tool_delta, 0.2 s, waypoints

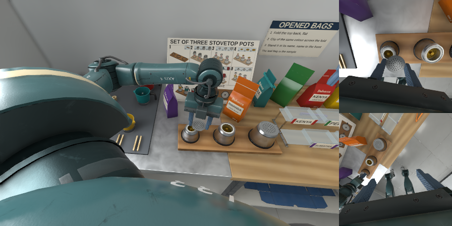R 355 162 199, 0 100 0, 71 0 -71, 110. L 107 422 341, 1 100 1, 95 0 -30, 49. Base. Head 45 47. Camera 538, 0 73 68, 100 0 0

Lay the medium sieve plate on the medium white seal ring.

R500500500 L520549494499500502495 B500500500
